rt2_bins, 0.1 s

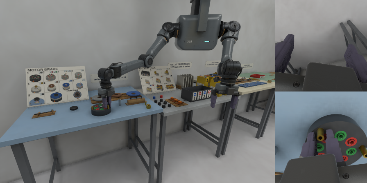R 483 -657 894, -2 -3 -100, 76 -65 0, 20. L 534 25 944, 0 0 -100, 0 -100 0, 94. Base. Camera 1236 -384 1238, -95 -9 -31, -10 100 0

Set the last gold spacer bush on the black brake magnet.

0 128 129 136 128 128 128 157 128 128 128 128 128 128 0 128 128 128
